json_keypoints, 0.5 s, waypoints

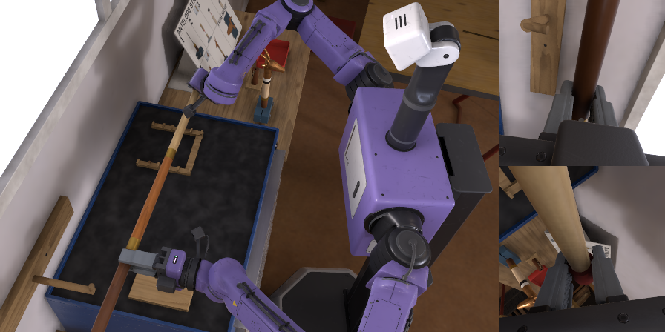R 521 -273 229, 34 -65 -68, 80 -18 57, 25. L 632 249 231, 98 -19 -2, 2 0 100, 22. Base. Camera 428 750 1237, -4 -60 -80, -100 -1 6
{"right": {"points": [479.8, -195.1, 310.6, 502.6, -269.1, 216.2, 538.9, -277.2, 242.2]}, "left": {"points": [513.8, 271.8, 232.9, 632.0, 248.9, 252.2, 631.3, 248.9, 209.7]}, "base": [0.0, 0.0, 0.000]}

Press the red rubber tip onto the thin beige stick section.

{"right": {"points": [480.2, -186.4, 312.1, 507.1, -261.0, 220.3, 535.4, -267.5, 240.7]}, "left": {"points": [512.7, 267.8, 234.0, 630.4, 243.9, 242.9, 630.2, 244.1, 222.5]}, "base": [0.3, 0.0, 0.001]}
